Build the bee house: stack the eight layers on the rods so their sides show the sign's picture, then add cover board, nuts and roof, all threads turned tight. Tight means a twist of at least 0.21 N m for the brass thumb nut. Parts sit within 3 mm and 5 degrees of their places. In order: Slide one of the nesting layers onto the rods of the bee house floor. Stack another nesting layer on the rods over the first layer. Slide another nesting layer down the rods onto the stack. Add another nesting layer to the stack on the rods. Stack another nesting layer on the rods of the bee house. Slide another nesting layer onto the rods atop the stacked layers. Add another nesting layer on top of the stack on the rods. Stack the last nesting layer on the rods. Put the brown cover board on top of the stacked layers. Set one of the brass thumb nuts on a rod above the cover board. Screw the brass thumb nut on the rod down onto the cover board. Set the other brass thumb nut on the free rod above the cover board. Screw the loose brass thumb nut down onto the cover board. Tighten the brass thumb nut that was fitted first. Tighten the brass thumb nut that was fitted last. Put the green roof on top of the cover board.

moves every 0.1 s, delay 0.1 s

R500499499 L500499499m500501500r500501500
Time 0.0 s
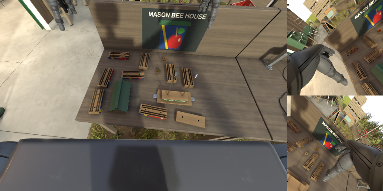C561 R550542347500600500501500600080t513490603i518589604m503590605r489590602l476588586e606503273 L439543346500600500499500400081t513510603i518411604m503410605r489410602l476412586e387508267

L501502500t500496501i500505501m500505500r500505500l500503502
L501507501
L503517504t500496501i500505501m500505500r500505500l500503502e499510510
L504529507500499501500t500494501m500501500r500503500l500503502e499513514
L506542512t500485502i500507501m500503500e501514518
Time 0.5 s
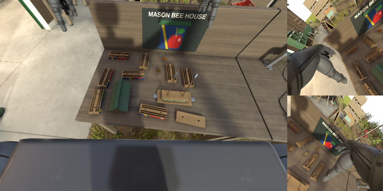C561 R550542348500600500501500600080t513490603i518589604m503590605r489590602l476588586e606503273 L439544346500600500499500400079t513507604i518416605m503415605r490415602l476415587e387508268

L508553515500498500500t500495501i500502500m500501500e502519524
L509561517t500489501i500506501m500504500e502524527
L510566518501498500500t500507498i500497499m500501500e503530531
L510568519501498500500
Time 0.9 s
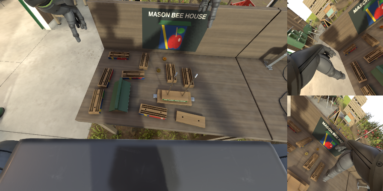C561 R550542348500600500501500600080t513490603i518589604m503590605r489590602l476588586e606503273 L441557350500600499500499400066t513497606i518420606m503417605r490417602l476417589e387514274

L510569519t500508499m500499500
L510569519501498499500
L510568519t500501500
L510568519501498500500e515533531
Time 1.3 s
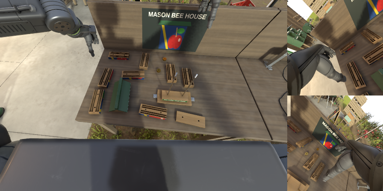C562 R550542347500600500501500600080t513490603i518589604m503590605r489590602l476588586e606503273 L444578356500600500502500400073t513503605i518418605m503418605r490417602l476417589e389522284

L510569519500498500500
L510569519
L510568520501498500500
L510564518e525533528
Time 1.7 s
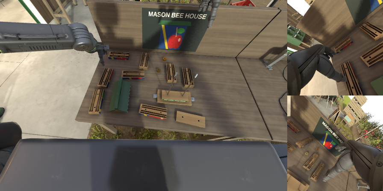C562 R550542347500600500501500600080t513490603i518589604m503590605r489590602l476588586e606503273 L447602363500600499505499400073t513503604i518418605m503418605r490417602l476417589e394532293

L509558516501498500500
L507546513
L505533509
L503520506
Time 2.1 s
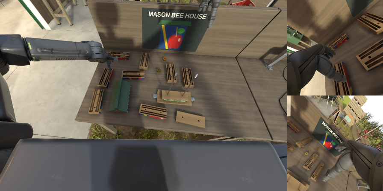C562 R550542347500600500501500600080t513490603i518589604m503590605r489590602l476588586e606503272 L450620369500600499507499400073t513504604i518418605m503418605r490417602l476417589e401541300

hold
hold
hold
hold
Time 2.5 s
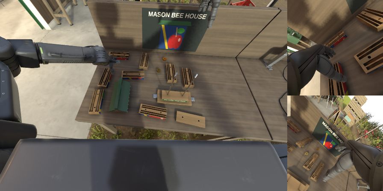C562 R550542347500600500501500600080t513490603i518589604m503590605r489590602l476588586e606503272 L451626370500600500507500400073t513504604i518418605m503418605r490417602l476417589e403545302

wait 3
L499498498
hold
hold
L500499499
hold
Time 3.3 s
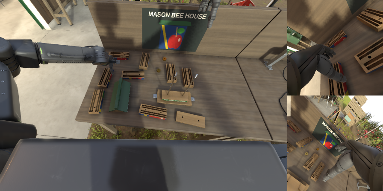C562 R550542347500600500501500600080t513490603i518589604m503590605r489590602l476588586e606503273 L451625370500600500507500400073t513504604i518418605m503418605r490417602l476417589e403545302

hold
B499499499
B496490494
B490475486
R505500497 B485462478
B482457474
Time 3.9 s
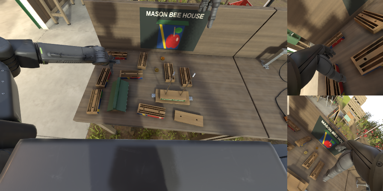C562 R550542347501600500501500600080t513490603i518589604m503590605r489590602l476588586e609503271 L452626370501600500507500400073t513504604i518418605m503418605r490417602l476417589e406545301

B483459475
B487469482
B494485492
R489499502
